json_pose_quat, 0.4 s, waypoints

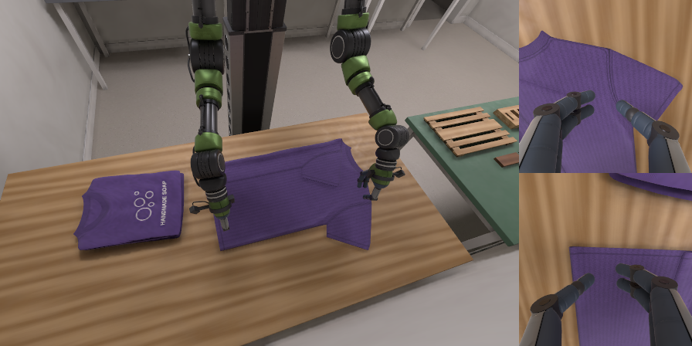R 591 -307 903, 0 0 -100, -99 -10 0, 30, tips 0 -24 145, 12 23 146, -12 23 146. L 627 229 911, -1 0 -100, 96 -28 -1, 30, tips 0 24 146, 12 -23 147, -12 -23 147. Base. Camera 892 -325 1663, -49 22 -84, 29 95 8
{"right": {"position": [0.591, -0.307, 0.903], "rotation": [0.001, 0.743, -0.670, -0.001], "gripper": 0.030, "thumb": [0.000, -0.024, 0.145], "index": [0.012, 0.023, 0.146], "middle": [-0.012, 0.023, 0.146]}, "left": {"position": [0.627, 0.229, 0.911], "rotation": [0.001, -0.799, -0.601, 0.003], "gripper": 0.030, "thumb": [0.000, 0.024, 0.146], "index": [0.012, -0.023, 0.147], "middle": [-0.012, -0.023, 0.147]}, "base": [0.000, 0.000, 0.000]}

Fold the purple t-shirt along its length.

{"right": {"position": [0.610, -0.307, 0.902], "rotation": [0.000, 0.743, -0.670, 0.000]}, "left": {"position": [0.649, 0.221, 0.912], "rotation": [0.000, -0.803, -0.596, -0.001]}}
